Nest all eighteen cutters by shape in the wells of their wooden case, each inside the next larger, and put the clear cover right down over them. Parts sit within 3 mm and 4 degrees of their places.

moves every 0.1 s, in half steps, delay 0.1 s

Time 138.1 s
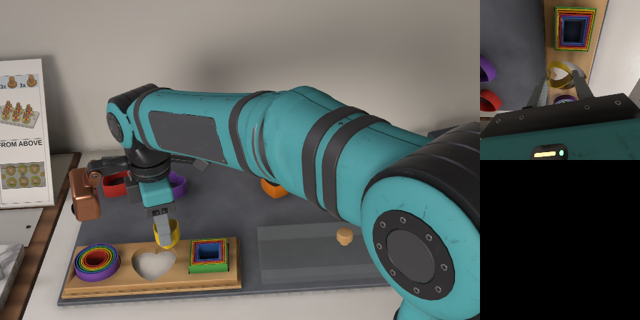C535 R454664432501600500526500403047

hold
hold
hold
hold
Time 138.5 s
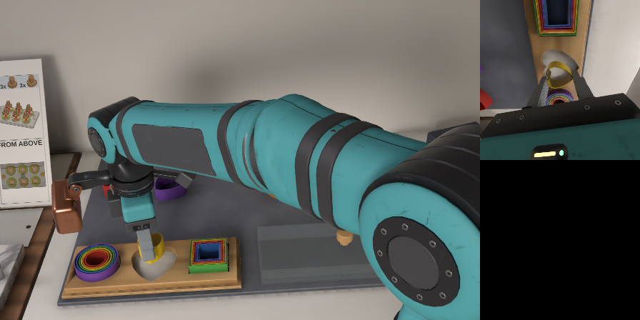C535 R451666429500600500524500403047

hold
R500496498
hold
R502496499
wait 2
R502504500
R500514500500502500500
R500530500
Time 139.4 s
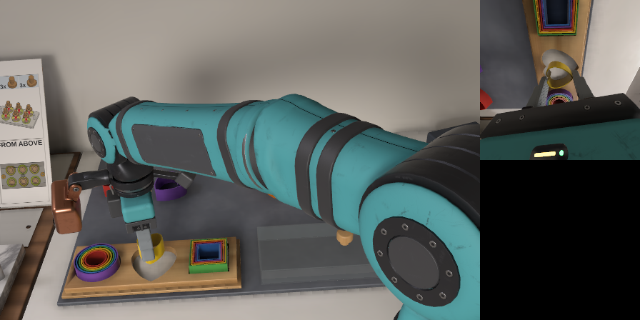C535 R451666429500600500523500403047

R500542498
R502540499
R502530499
R502516499
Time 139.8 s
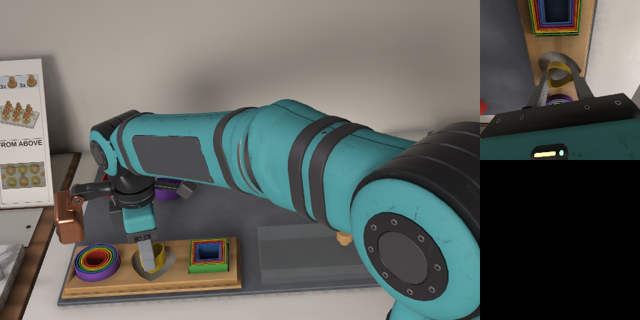C535 R451672429501600500523500403047

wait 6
R502498499
hold
hold
R502498499500500500514
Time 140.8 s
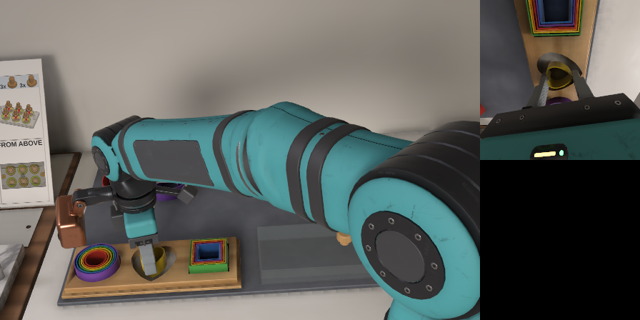C535 R451674429500600500523500403047

hold
hold
hold
R502486499
R502466499
